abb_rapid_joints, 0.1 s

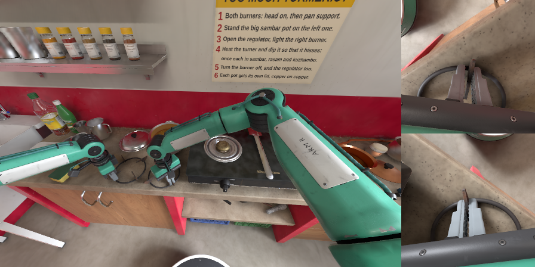R joints 98 -6 -116 88 106 -69 48, 469 129 801, -9 -9 -99, -64 77 -1, 4. L joints 84 72 -100 112 81 -76 -5, 498 401 799, 0 0 -100, 73 68 0, 10. Torso joints 563. Base. Head -1 40. Camera 140 1 1364, 76 -2 -65, -2 -100 0
T_ROB_R: MoveAbsJ [98.3,-6.5,-116.2,87.6,105.8,-68.8,47.5], vmax, fine, tool0;
T_ROB_R: g_MoveTo 4.0;
T_ROB_L: MoveAbsJ [83.5,71.6,-100.0,112.3,81.4,-75.6,-5.2], vmax, fine, tool0;
T_ROB_L: g_MoveTo 10.3;
Set_torso [563.0];
Set_base [0.0,0.0,0.0];
Set_head [-1.0,40.0];

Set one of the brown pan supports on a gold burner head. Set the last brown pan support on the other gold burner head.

T_ROB_R: g_MoveTo 0.4;
T_ROB_L: MoveAbsJ [83.5,71.6,-100.1,112.3,81.3,-75.5,-5.2], vmax, fine, tool0;
T_ROB_L: g_MoveTo 0.4;
Set_base [0.0,0.2,0.0];
